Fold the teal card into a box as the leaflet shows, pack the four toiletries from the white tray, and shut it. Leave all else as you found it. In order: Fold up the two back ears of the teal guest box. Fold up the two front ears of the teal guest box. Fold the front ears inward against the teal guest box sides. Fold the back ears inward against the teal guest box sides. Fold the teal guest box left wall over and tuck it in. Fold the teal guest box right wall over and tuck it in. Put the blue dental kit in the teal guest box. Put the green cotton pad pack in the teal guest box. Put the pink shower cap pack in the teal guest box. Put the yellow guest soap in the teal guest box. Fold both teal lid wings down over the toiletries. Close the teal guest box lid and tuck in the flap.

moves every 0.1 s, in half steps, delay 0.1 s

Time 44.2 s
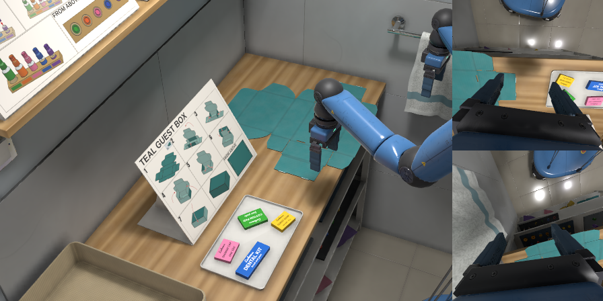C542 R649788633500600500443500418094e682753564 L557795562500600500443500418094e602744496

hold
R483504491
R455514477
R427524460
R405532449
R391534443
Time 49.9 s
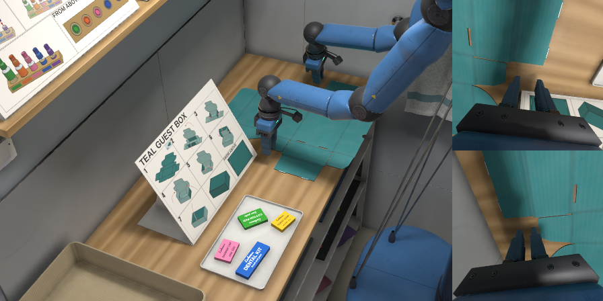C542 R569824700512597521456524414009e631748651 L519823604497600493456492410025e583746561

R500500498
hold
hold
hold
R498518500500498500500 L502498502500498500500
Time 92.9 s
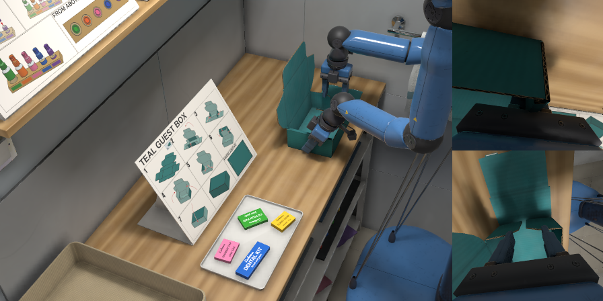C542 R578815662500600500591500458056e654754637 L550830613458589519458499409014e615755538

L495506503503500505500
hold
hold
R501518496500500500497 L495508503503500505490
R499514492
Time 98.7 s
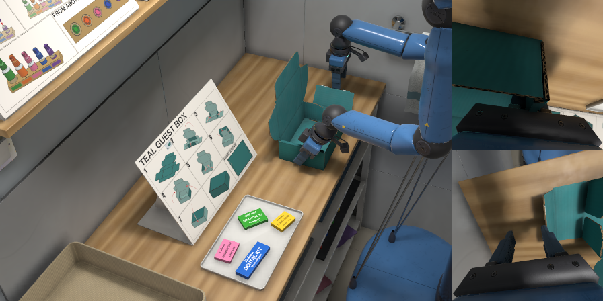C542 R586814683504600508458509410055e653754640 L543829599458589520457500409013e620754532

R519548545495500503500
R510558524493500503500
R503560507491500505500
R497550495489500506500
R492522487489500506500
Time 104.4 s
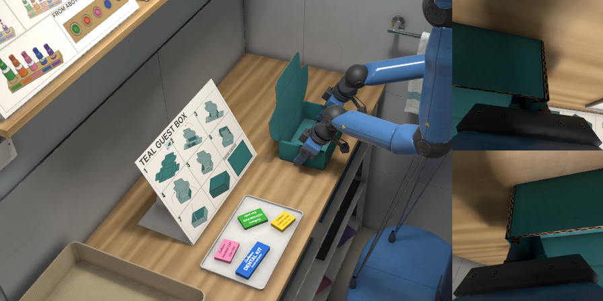C542 R566827650458587524458505409014e667755635 L542829599458589519457500409013e620754532

R501518504
R501528504507502497500
R501536504505502497500
R502536502502500498507
R502536502502500498500
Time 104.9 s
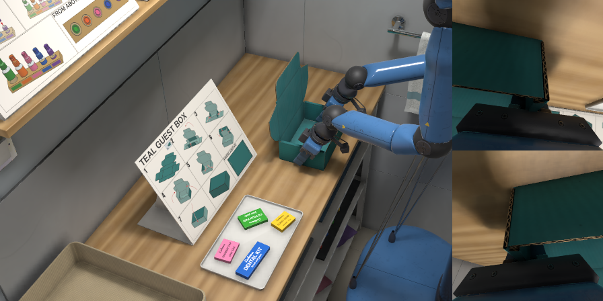C542 R566829650458588524458505410016e666754635 L542829599458589520458500409013e620754532

R502536502500500500500
R499534504499500504500
R499522504499500506500
R499510504499500508507
R499508504
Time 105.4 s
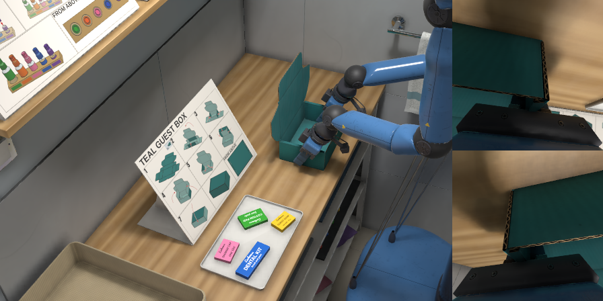C542 R566830650459589521457501410014e666755635 L542829599458589520458500409013e620754533

R497508504501498506500
hold
hold
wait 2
R500508502501498504490 L498510500
R500506502 L498506500
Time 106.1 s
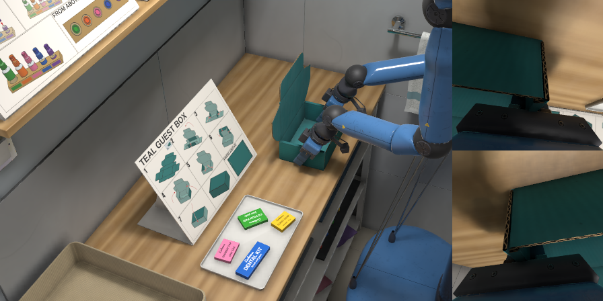C542 R566830650458588520457500410014e667755635 L542829599458589520458500409013e620754532

R499504504 L498504500
R493502503 L494502501
R467502505502496502500 L474502500501498504500
R438504509502494502500 L447502502501496504500
R418506509502492502500 L429502503500494502500
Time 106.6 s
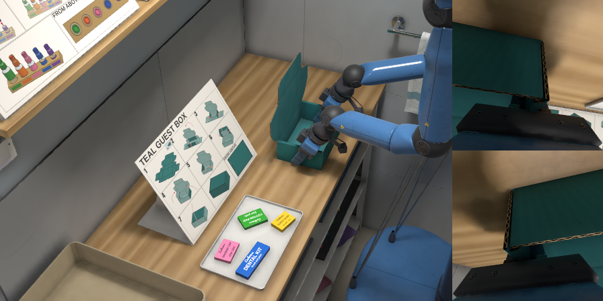C542 R562829650456588520459500409014e665755635 L539829599456588520459500409013e620754533

R410506508502492500500 L423504502500494502500
R414506509500492500500 L427504501500494502500
R426506507500494502500 L439502501500494502500
R457504505 L464502500
hold
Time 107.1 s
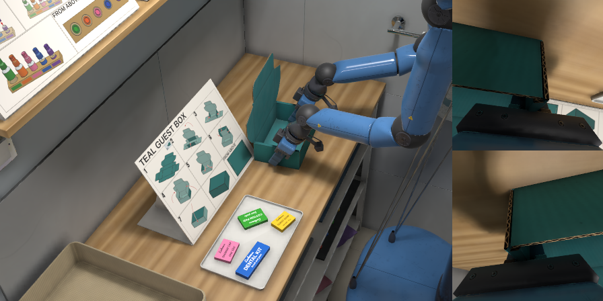C542 R541829652456588516465500406013e643753636 L521829599456588517465500406013e609754543

L498500500501500504500
hold
hold
B498505500
B494514500
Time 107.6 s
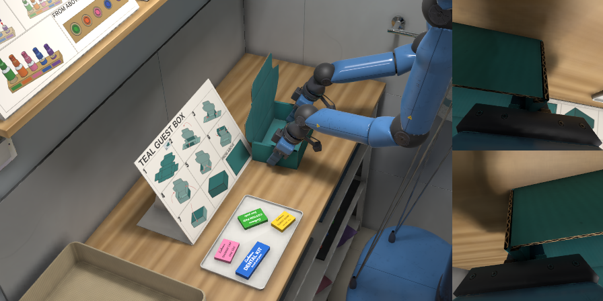C542 R540829652455588516465500406013e642752636 L521829599455588517465500406013e608754543

L499502496 B489524499
B486531499
B484537499
B482540499
B482540499
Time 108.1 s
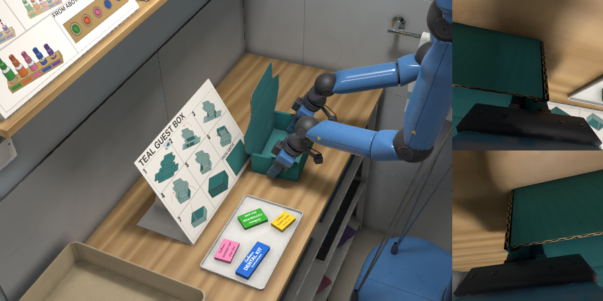C542 R539829635455588516465500406013e641752622 L520829583455588517465500406013e607754529

B484536499
B487530499
B490523499
B494514500
hold
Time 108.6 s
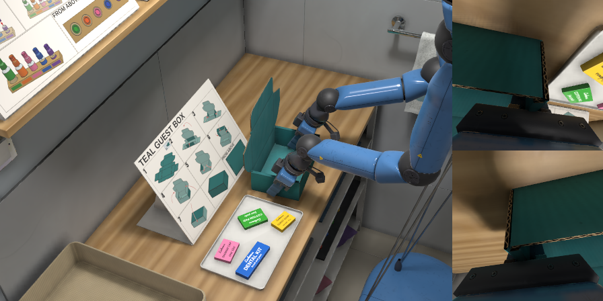C542 R539829617455588517465500406013e641752602 L519829564455588517464500407013e606754509

hold
hold
hold
R500504502502500502500
hold
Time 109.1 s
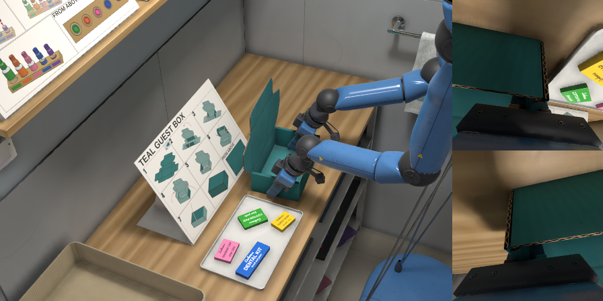C542 R539829617456588517465500407013e641752601 L519829564456588517464500407013e606754507

hold
R500500500500500500500 L500500500500500500500
hold
hold
R500500500 L500500500
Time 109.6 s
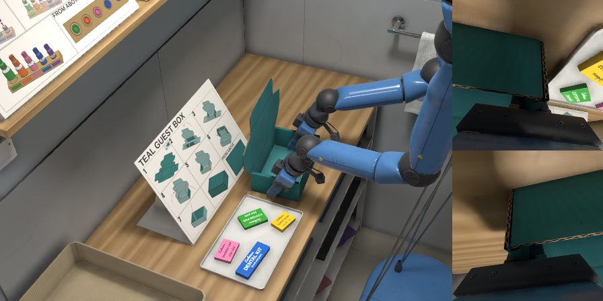C542 R539829617456588516465500406013e641753601 L519829564456588517464500407013e606754507

R500500500500500500527 L500500500500500500539
hold
hold
hold
hold
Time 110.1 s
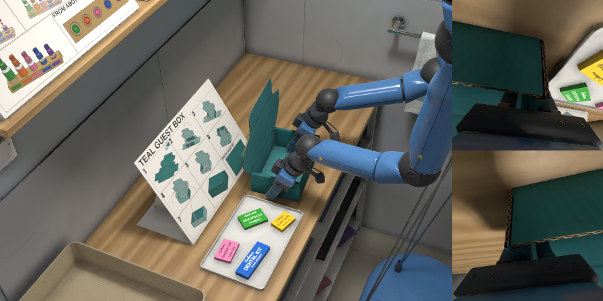C542 R539829617456588516465500406037e640752601 L519829564456588517465500407042e606754507

hold
R500496500 L500498500
R504472499 L502470498
R507440497 L507436497
R511410496 L509406493500498500500
